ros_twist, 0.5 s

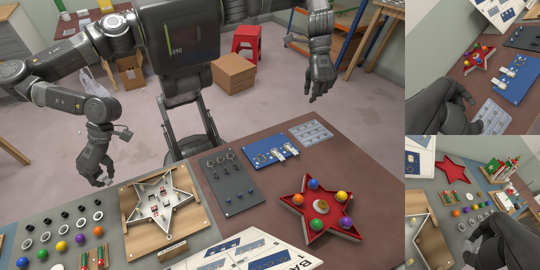R 390 -399 887, 0 0 -100, 55 -84 0, 7, tips 15 32 124, 16 63 125, 7 44 66, -10 41 59, -21 41 54. L 397 329 954, 0 0 -100, -94 35 0, 17, tips 15 -24 124, 15 -70 126, 6 -43 74, -10 -40 66, -21 -39 60. Base. Camera 817 -205 1420, -65 20 -74, 37 93 -8

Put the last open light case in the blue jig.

right_twist: {linear: {x: 0.023, y: 0.146, z: -0.006}, angular: {x: 0.01, y: 0.00, z: 0.74}}
right_gripper: {position: 0.000}
right_thumb: {thumb_x: 0.000, thumb_y: 0.000, thumb_z: 0.000}
right_index: {index_x: 0.000, index_y: 0.000, index_z: 0.000}
right_middle: {middle_x: 0.000, middle_y: 0.000, middle_z: 0.000}
right_ring: {ring_x: 0.000, ring_y: 0.000, ring_z: 0.000}
right_little: {little_x: 0.000, little_y: 0.000, little_z: 0.000}
left_twist: {linear: {x: 0.000, y: 0.000, z: 0.000}, angular: {x: 0.00, y: 0.00, z: 0.00}}
left_gripper: {position: 0.017}
left_thumb: {thumb_x: 0.000, thumb_y: 0.000, thumb_z: 0.000}
left_index: {index_x: 0.000, index_y: 0.000, index_z: 0.000}
left_middle: {middle_x: 0.000, middle_y: 0.000, middle_z: 0.000}
left_ring: {ring_x: 0.000, ring_y: 0.000, ring_z: 0.000}
left_little: {little_x: 0.000, little_y: 0.000, little_z: 0.000}
cmd_vel: {linear: {x: 0.000, y: 0.000}, angular: {z: 0.000}}
